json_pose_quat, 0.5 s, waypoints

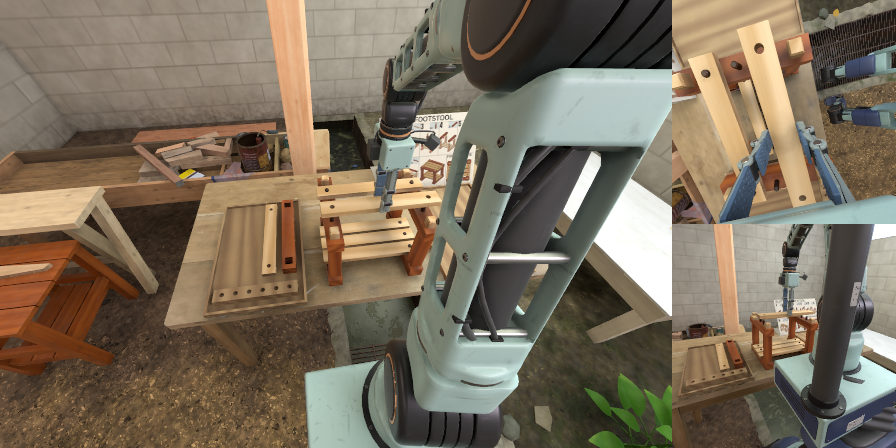R 456 -65 1010, 0 0 -100, -100 0 0, 43. Base. Camera -3 123 1458, 65 -10 -75, -15 -99 0
{"arm": {"position": [0.456, -0.065, 1.010], "rotation": [0.002, -0.708, 0.707, 0.000], "gripper": 0.043}, "base": [0.000, 0.000, 0.000]}

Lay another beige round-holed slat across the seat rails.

{"arm": {"position": [0.456, -0.064, 1.005], "rotation": [0.001, -0.708, 0.706, -0.001], "gripper": 0.033}}
